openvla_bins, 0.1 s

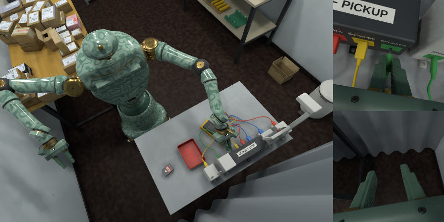R -516 274 964, 50 81 29, -81 56 -17, 40. L 349 206 1035, 38 81 44, -87 47 -12, 10. Base. Camera 1104, -11 -43 -90

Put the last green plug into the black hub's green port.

128 128 128 128 128 128 92 130 131 126 128 128 128 11 128 128 128
